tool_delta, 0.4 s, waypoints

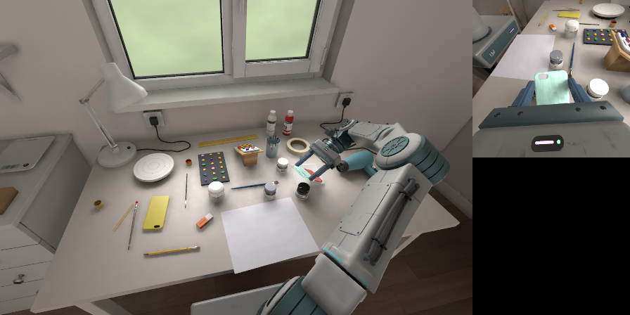R 261 575 556, -75 55 -37, -44 0 90, 69. Base. Head -11 42. Camera 1421, 0 67 74, 100 0 0

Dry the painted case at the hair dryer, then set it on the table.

R499502500506500496496 B500500500
